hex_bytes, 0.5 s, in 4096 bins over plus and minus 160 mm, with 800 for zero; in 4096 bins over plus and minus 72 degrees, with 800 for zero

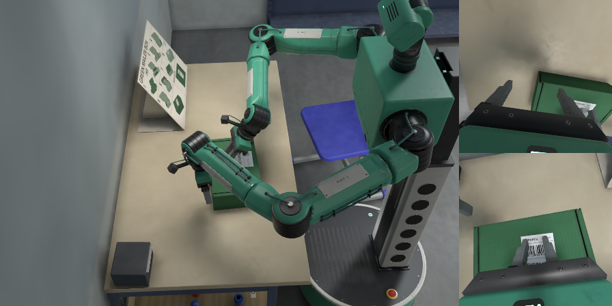R -45 1334 1212, -52 85 -6, -11 0 99, 30. L -108 1296 1036, 11 99 1, -11 1 99, 96. Base. Camera 1441, -2 74 68, 100 3 0

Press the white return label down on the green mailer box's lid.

7C57F990A800800800BA75B23BD6C87FD8AA8002DE800800800
